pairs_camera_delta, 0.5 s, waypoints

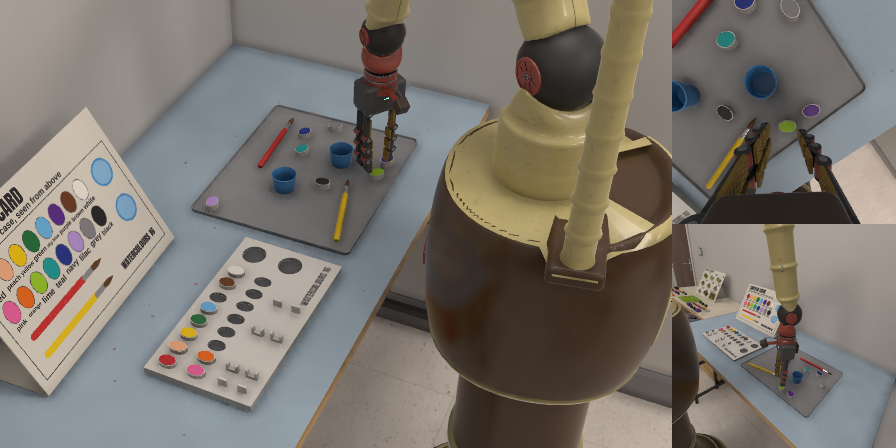R 81 -139 2036, -2 76 64, 86 -32 40, 42. Base. Camera 1284, 1 -76 -65

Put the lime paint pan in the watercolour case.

position x=+4 y=+4 z=+16 rotation rx=+0.7 ry=+0.1 rz=-0.4 | base forward=+0 left=+0 turn_left=+0.0
